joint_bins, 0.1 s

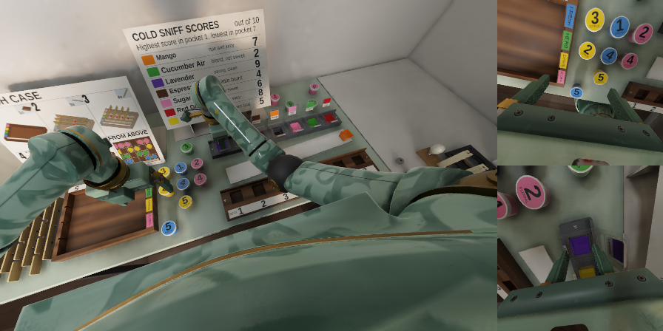R joints 43 -14 -23 71 129 139 63, 514 -32 64, 0 -1 -100, 100 0 0, 44. L joints 47 47 -52 133 117 -139 124, 342 201 142, 0 0 -100, 0 -100 0, 110. Torso joints 337. Base. Camera 128 -19 573, 44 -14 -89, -30 -95 0

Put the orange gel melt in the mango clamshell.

124 139 127 143 125 141 128 120 128 128 128 128 128 128 128 255 128 128 128 128
